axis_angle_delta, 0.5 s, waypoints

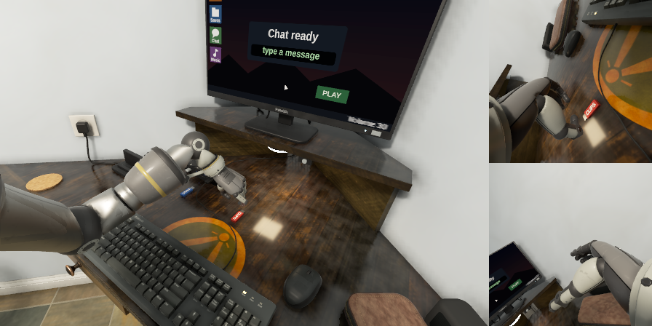R 556 -28 1099, 27 96 -5, 94 -25 22, 81, tips 13 -10 103, 18 89 104, 3 90 105, -11 90 102, -24 88 86. L 523 521 825, 26 26 -93, -69 73 1, 16, tips 14 -20 90, 14 -59 91, 5 -37 62, -8 -34 56, -18 -33 50. Camera 420 -1 1265, 20 84 -50, 98 -20 6

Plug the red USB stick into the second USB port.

right position: 0.0 0.0 0.0
left position: 1.7 0.4 -6.4; rotation: -0.41 -0.39 0.83 1.0; gripper: 1.6; thumb: 0.0 0.1 0.0; index: 0.0 0.0 0.0; little: -0.1 0.0 -0.1
